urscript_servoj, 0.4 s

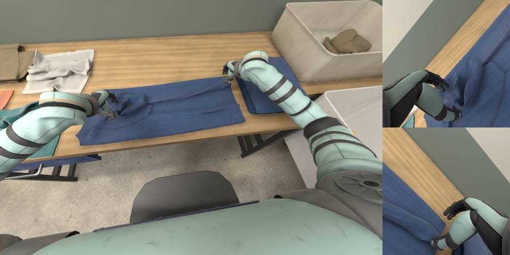R joints 41 50 -27 106 54 -84 69, 591 -255 848, 15 0 -99, 99 -1 15, 50, tips 12 8 104, 18 71 105, 3 71 105. L joints 34 62 -29 134 62 -100 91, 470 232 870, 11 0 -99, -99 1 -11, 51, tips 12 -8 105, 18 -71 106, 3 -71 105. Torso joints 194. Base. Head -9 54. Camera 158 -11 1291, 41 -9 -91, -15 -99 3
servoj([0.7210, 0.8801, -0.4639, 1.8501, 0.9357, -1.4711, 1.1999]) # right
rq_move(96) # right
set_thumb([0.012, 0.008, 0.104]) # right
set_index([0.018, 0.071, 0.105]) # right
set_middle([0.003, 0.071, 0.105]) # right
servoj([0.6007, 1.0832, -0.5001, 2.3362, 1.0771, -1.7378, 1.5899]) # left
rq_move(95) # left
set_thumb([0.012, -0.008, 0.105]) # left
set_index([0.018, -0.071, 0.106]) # left
set_middle([0.003, -0.071, 0.105]) # left
set_torso([0.194])
set_base([0.000, 0.000, 0.0000])
set_head([-0.1497, 0.9508])

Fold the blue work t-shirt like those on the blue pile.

servoj([0.8553, 0.8746, -0.4866, 1.7360, 1.2199, -1.6673, 1.2017]) # right
rq_move(52) # right
set_thumb([0.012, -0.002, 0.104]) # right
set_index([0.018, 0.080, 0.105]) # right
set_middle([0.003, 0.080, 0.105]) # right
servoj([0.8160, 1.0425, -0.5471, 2.1365, 1.3786, -1.8588, 1.5639]) # left
rq_move(43) # left
set_thumb([0.012, 0.003, 0.105]) # left
set_index([0.018, -0.082, 0.106]) # left
set_middle([0.003, -0.082, 0.105]) # left
set_head([-0.1507, 0.9501])
